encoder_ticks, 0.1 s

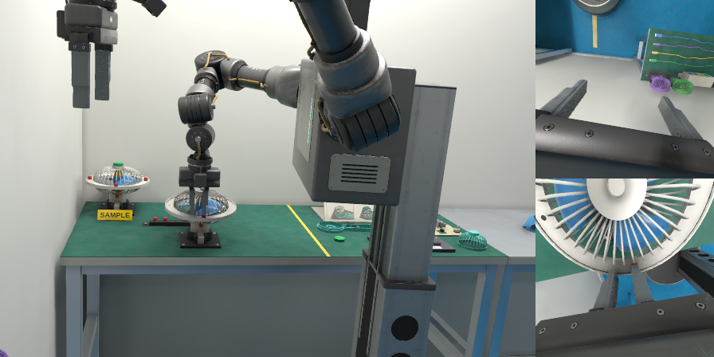R joints 99 45 -122 133 -67 -12 77, 368 -297 926, -1 -1 -100, -99 -12 1, 22. L joints -30 147 39 89 -84 47 126, 494 395 1292, 0 0 -100, 0 100 0, 110. Torso joints 792. Base. Camera 300 1204 1368, -8 -97 -22, -100 6 7
3171,2562,664,3562,1284,1915,2920,22,1706,3718,2497,3064,1095,2577,3485,110,792,0,0,2048

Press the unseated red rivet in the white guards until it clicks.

3171,2574,665,3570,1286,1904,2917,22,1707,3722,2496,3059,1093,2581,3481,110,790,0,0,2048
